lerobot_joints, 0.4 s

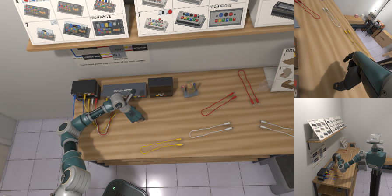R joints 57 27 102 101 -84 -79 78, 36 -629 67, 8 -28 -96, -92 35 -18, 54, tips 16 0 124, 15 94 125, 7 44 74, -10 40 66, -21 39 59. Torso joints 744. Base. Camera -307 -300 1276, 25 -34 -91, -90 -42 -10
{"j1.pos": 57.5, "j2.pos": 26.7, "j3.pos": 102.3, "j4.pos": 101.4, "j5.pos": -84.0, "j6.pos": -79.2, "j7.pos": 77.8, "grip.pos": 56, "thumb_x.pos": 16.3, "thumb_y.pos": -0.3, "thumb_z.pos": 124.5, "index_x.pos": 15.1, "index_y.pos": 93.7, "index_z.pos": 125.1, "middle_x.pos": 6.7, "middle_y.pos": 43.6, "middle_z.pos": 73.9, "ring_x.pos": -9.8, "ring_y.pos": 40.1, "ring_z.pos": 66.1, "little_x.pos": -21.5, "little_y.pos": 39.2, "little_z.pos": 59.4, "t1.pos": 743.9, "forward.pos": 0.0, "left.pos": 0.0, "turn_left.pos": 0.0}

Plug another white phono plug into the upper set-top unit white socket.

{"j1.pos": 52.5, "j2.pos": 37.8, "j3.pos": 106.8, "j4.pos": 88.2, "j5.pos": -96.6, "j6.pos": -88.4, "j7.pos": 100.2, "grip.pos": 56, "thumb_x.pos": 15.5, "thumb_y.pos": -0.5, "thumb_z.pos": 124.4, "index_x.pos": 15.0, "index_y.pos": 94.0, "index_z.pos": 125.1, "middle_x.pos": 6.7, "middle_y.pos": 43.6, "middle_z.pos": 74.0, "ring_x.pos": -9.9, "ring_y.pos": 40.1, "ring_z.pos": 65.5, "little_x.pos": -20.7, "little_y.pos": 39.3, "little_z.pos": 58.6, "t1.pos": 743.7, "forward.pos": -0.1, "left.pos": 0.1, "turn_left.pos": 0.0}
